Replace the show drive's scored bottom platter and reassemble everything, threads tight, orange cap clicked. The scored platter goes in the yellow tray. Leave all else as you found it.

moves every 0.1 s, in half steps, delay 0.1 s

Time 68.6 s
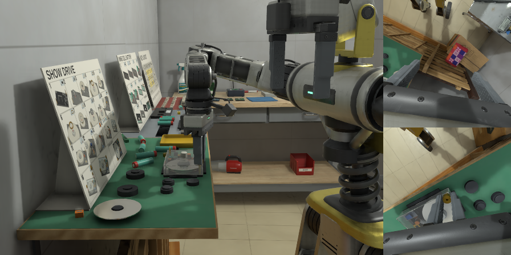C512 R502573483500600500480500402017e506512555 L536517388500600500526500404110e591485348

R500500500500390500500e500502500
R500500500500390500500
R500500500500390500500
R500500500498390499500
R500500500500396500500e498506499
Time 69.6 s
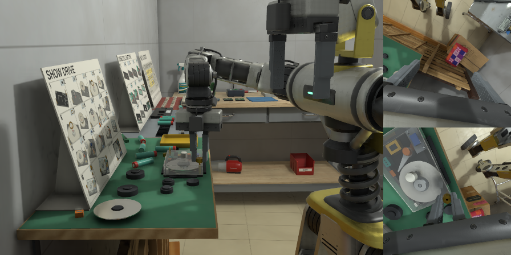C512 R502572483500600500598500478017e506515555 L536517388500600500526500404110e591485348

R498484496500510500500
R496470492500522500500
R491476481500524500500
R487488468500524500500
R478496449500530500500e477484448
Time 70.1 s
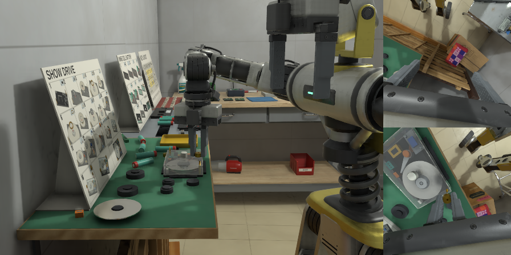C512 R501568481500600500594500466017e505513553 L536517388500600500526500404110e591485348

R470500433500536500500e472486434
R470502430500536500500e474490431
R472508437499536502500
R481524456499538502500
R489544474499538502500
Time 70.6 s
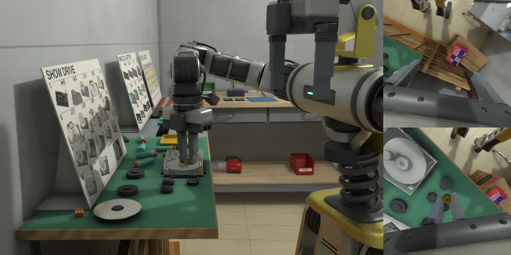C512 R494568464500600500578500438017e498510536 L536517388500600500526500404110e591485348

R496554489499528502500
R500554497500518500500
R500540500
R500524500
hold
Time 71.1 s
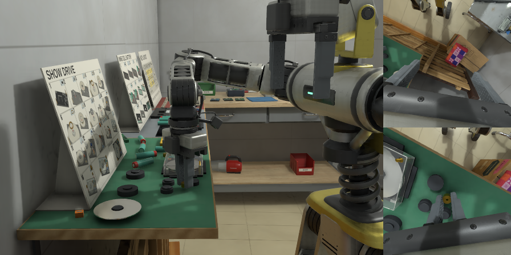C512 R493581461500600500562500422017e496515532 L536517388500600500526500404110e591485348

R500502500500500500500
hold
hold
R500500500500500500510
hold
hold
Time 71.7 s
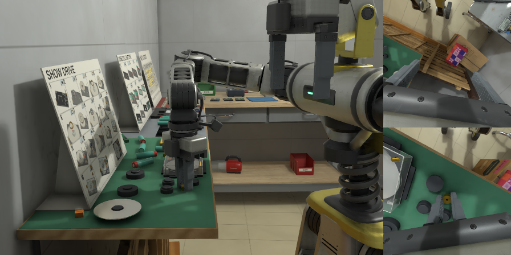C512 R493582461500600500562500421027e496516532 L536517388500600500526500404110e591485348

hold
R500486500500502500500
R500458500500506500500
R500440503500514500500
R499440504500524500500e510464507
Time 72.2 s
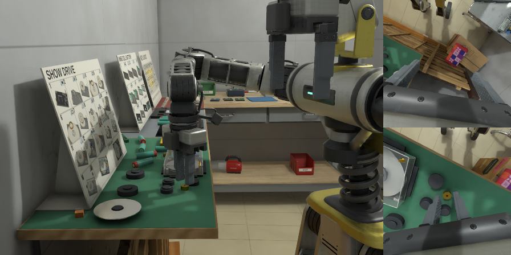C512 R493576461500600500559500419027e497514532 L536517388500600500526500404110e591485348

R501454516500528500505
R499474534500526500500
R499490562500528500500
R497498588500536500500
R500500604500540500500
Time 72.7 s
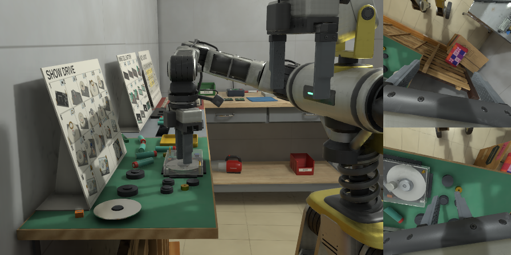C512 R493568471500600500535500406032e500509541 L536517388500600500526500404110e591485348

R500500614500542500500e557512602
R499500606501540498500e559510588
R498500586501534498500
R500500557501522498500
R501500523500510500500
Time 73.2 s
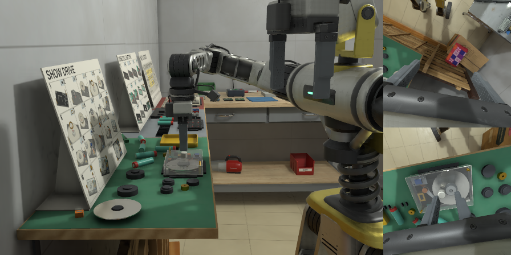C512 R492568498500600499500499400032e514512566 L536517388500600500526500404110e591485348

R500500503
hold
hold
R499518502
R499536502
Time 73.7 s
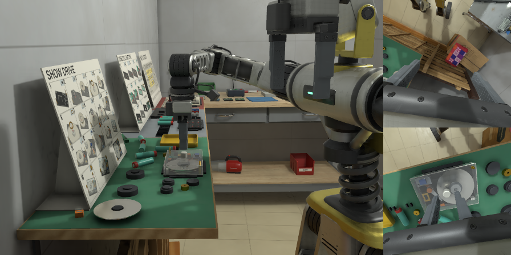C512 R492568500500600499498499400032e516513568 L536517388500600500526500404110e591485348

R500532500
R500518500
hold
R500502500
R500500500500500500476
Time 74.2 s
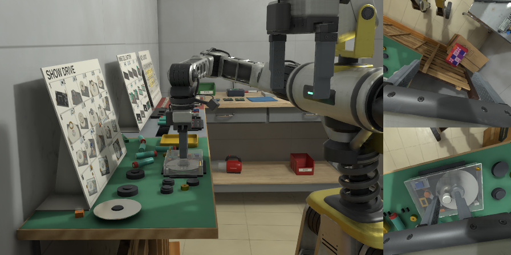C512 R492574500500600500498500400032e516516568 L536517388500600500526500404110e591485348

hold
hold
hold
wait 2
R500490500
R500480500
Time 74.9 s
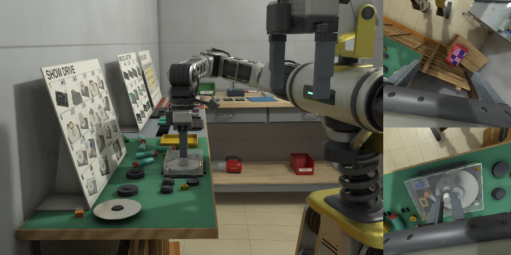C512 R492574500500600500498500400016e516516568 L536517388500600500526500404110e591485348

R500468500
R500460497
R500458490
R499464482
R499478462
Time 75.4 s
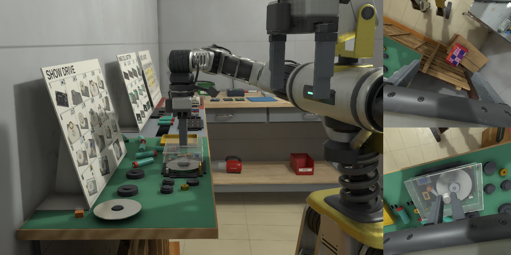C512 R492564498500600499498499400016e516513567 L536517388500600500526500404110e591485348

R500492440e464476448
R498500416e454472428
R496500398500500500500e448476409
R498502389e451480399
R499500384
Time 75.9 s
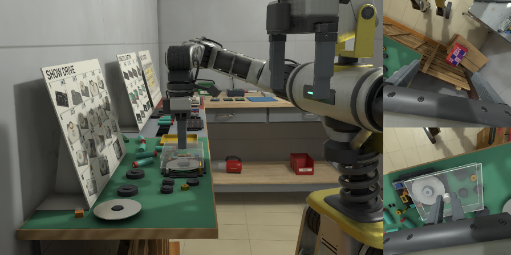C512 R492562477501600500498500400016e505507551 L536517388500600500526500404110e591485348

R497500386
R499500387
R499500387499500502500
R498502392e494498394
R498514409e500504410
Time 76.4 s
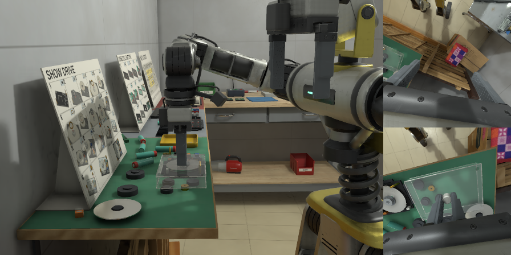C512 R492563445500600501498501400016e497504520 L536517388500600500526500404110e591485348

R497528430e501514431
R496546462
R497556488
R498544499
R502526501
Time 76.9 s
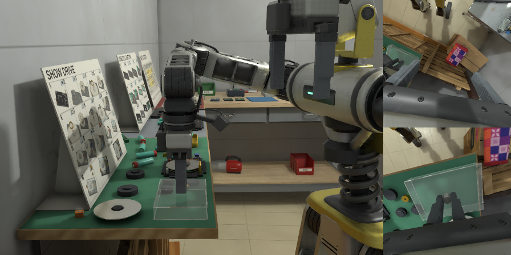C512 R492572433500600500498500400016e497509504 L536517388500600500526500404110e591485348

R502512501
hold
hold
R499500502500500500513
hold
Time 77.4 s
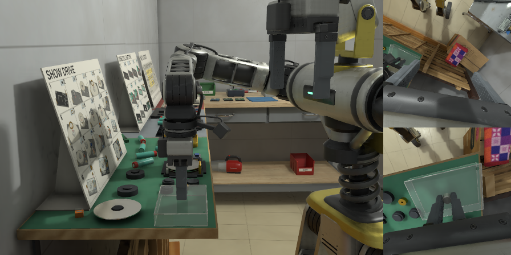C512 R492575433500600500498500400022e496511504 L536517388500600500526500404110e591485348

R500500500
hold
R500490500500524500500
R500474500500566500500
R500466507500594500507
R500470517500602500500e508466513
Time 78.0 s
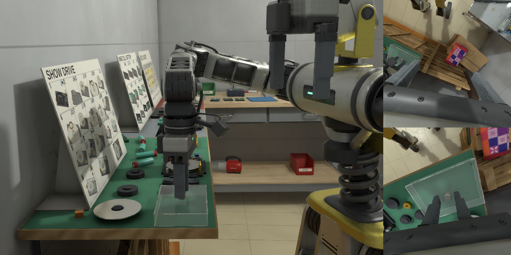C512 R492573433500600500474500403029e497509505 L536517388500600500526500404110e591485348

R499482534501604498500e507466530
R500492550500604500500
R502498561500604500500
R501500566500604500500
R501500566501604498500
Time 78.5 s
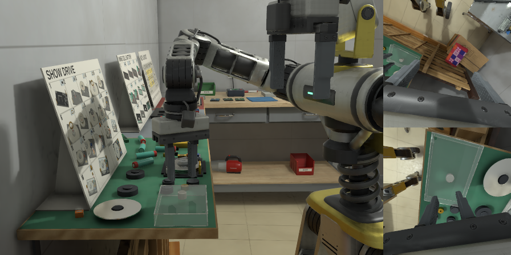C512 R492568444500600500405500468036e499501515 L536517388500600500526500404110e591485348

R501500563501606498500e515474554
R501500563500606500500
R502500564502606501500
R501500566500606500500
R501500566500606500500e526480552
